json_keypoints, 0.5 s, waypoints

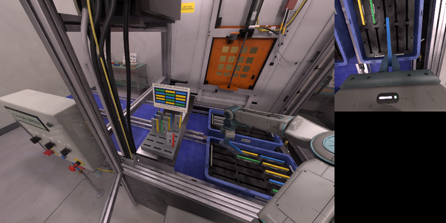R 572 -64 1037, -1 -15 -99, -100 6 0, 9. Base. Head 16 35. Camera 8 175 1615, 78 22 -58, 28 -96 0
{"arm": {"points": [573.4, -46.1, 1155.8, 586.6, -65.0, 1037.1, 557.6, -63.2, 1037.2]}, "base": [0.0, 0.0, 0.000], "head": [0.280, 0.619]}

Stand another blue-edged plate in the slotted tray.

{"arm": {"points": [591.0, -131.2, 989.6, 596.7, -213.0, 901.4, 576.6, -211.9, 901.4]}, "base": [-0.1, -0.1, 0.000], "head": [0.279, 0.619]}
